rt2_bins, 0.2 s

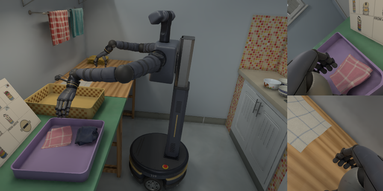R 622 -186 119, 0 0 -100, 96 28 0, 64, tips 15 7 124, 21 86 125, 4 86 125, -13 87 122, -28 89 109. L 471 633 112, -1 23 -97, 7 -97 -23, 62, tips 15 -9 124, 21 -85 125, 4 -86 125, -13 -86 122, -27 -87 109. Base. Camera -124 1442 679, 18 -88 -43, -97 -23 5

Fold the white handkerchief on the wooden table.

0 137 136 125 128 128 128 84 128 128 128 128 128 128 128 128 128 128 128 128 128 128 128 145 98 140 118 127 104 86 128 128 128 128 128 128 128 128 128 128 128 128 128 126 128 128 128 128
